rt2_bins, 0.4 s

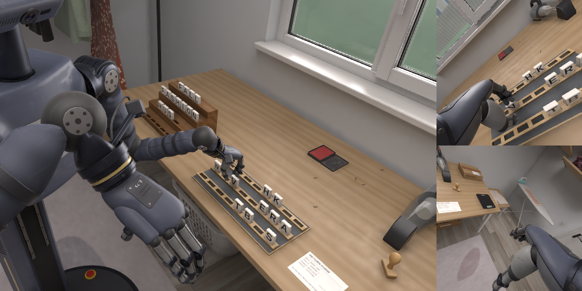R 513 -203 1225, 0 0 -100, 100 0 0, 96, tips 15 -12 123, 21 106 124, 4 106 125, -13 107 122, -28 104 102. L 441 411 874, 4 6 -100, -53 -85 -8, 25, tips 15 -26 124, 24 -67 126, 6 -67 125, -10 -40 66, -21 -39 60. Base. Camera 680 -490 1646, -26 78 -58, 93 36 8

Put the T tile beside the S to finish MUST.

0 128 128 128 128 128 128 0 128 128 128 128 128 128 128 128 128 128 128 128 128 128 128 165 89 117 128 128 128 186 128 128 128 128 128 128 128 128 128 128 128 128 128 128 128 128 128 128
